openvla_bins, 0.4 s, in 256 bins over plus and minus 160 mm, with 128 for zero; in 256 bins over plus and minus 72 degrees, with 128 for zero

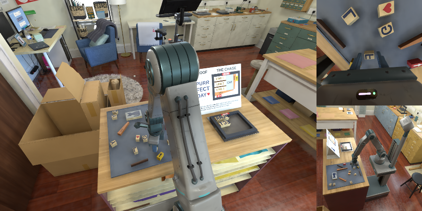R -15 214 792, 0 75 66, 13 -66 74, 44. Base. Camera 719, 0 -75 -67

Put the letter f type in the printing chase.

128 130 130 128 128 128 0 128 128 128
